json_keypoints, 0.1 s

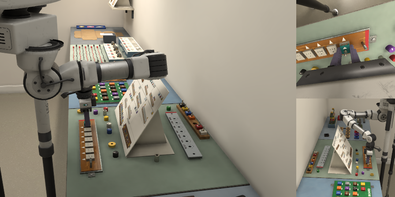R 200 345 34, 6 3 -100, -49 87 -1, 26. Base. Camera 782 -759 670, -25 89 -39, 96 29 4
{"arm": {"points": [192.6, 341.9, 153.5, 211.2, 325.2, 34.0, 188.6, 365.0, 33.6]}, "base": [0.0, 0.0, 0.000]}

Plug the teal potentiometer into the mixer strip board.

{"arm": {"points": [192.8, 341.9, 153.5, 214.9, 318.7, 34.0, 185.0, 371.5, 33.6]}, "base": [0.0, -0.1, 0.000]}
